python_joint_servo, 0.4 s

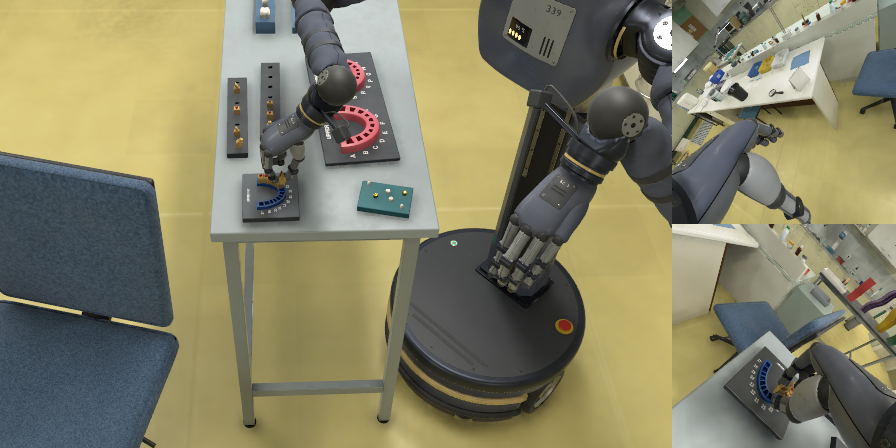R joints 44 48 -62 115 21 -91 84, 520 -239 66, 3 -2 -100, 89 -46 3, 3, tips 15 34 124, 16 59 125, 7 44 69, -10 41 61, -22 40 56. L joints 60 48 -24 112 56 -108 34, 534 298 334, 0 0 -100, -100 0 0, 96, tips 15 12 123, 21 -106 124, 4 -106 125, -13 -107 122, -28 -104 102. Torso joints 747. Base. Camera 1223 611 1178, -47 -46 -75, -73 69 3
right.servo_j([0.767, 0.831, -1.082, 2.010, 0.371, -1.590, 1.468])
right.gripper.move(0.003)
right.move_thumb(0.015, 0.034, 0.124)
right.move_index(0.016, 0.059, 0.125)
right.move_middle(0.007, 0.044, 0.069)
right.move_ring(-0.010, 0.041, 0.061)
right.move_little(-0.022, 0.040, 0.056)
left.servo_j([1.039, 0.845, -0.416, 1.963, 0.970, -1.877, 0.595])
left.gripper.move(0.096)
left.move_thumb(0.015, 0.012, 0.123)
left.move_index(0.021, -0.106, 0.124)
left.move_middle(0.004, -0.106, 0.125)
left.move_ring(-0.013, -0.107, 0.122)
left.move_little(-0.028, -0.104, 0.102)
torso.move(0.747)
base.move(0.000, 0.000, 0.000)

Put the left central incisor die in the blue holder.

right.servo_j([0.763, 0.834, -1.085, 2.008, 0.368, -1.578, 1.463])
right.gripper.move(0.000)
right.move_thumb(0.015, 0.037, 0.123)
right.move_index(0.016, 0.056, 0.124)
right.move_middle(0.007, 0.044, 0.068)
right.move_little(-0.021, 0.040, 0.055)
